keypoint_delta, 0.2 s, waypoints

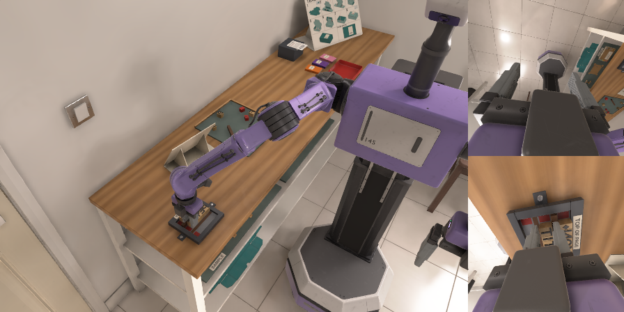R -151 990 679, 0 100 0, -81 0 58, 27. L 379 563 279, 0 100 0, -82 0 57, 94. Base. Camera 1033, 0 71 71, 100 0 0

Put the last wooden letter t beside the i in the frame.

R501446501499500500499500500 L501501500 B501500500
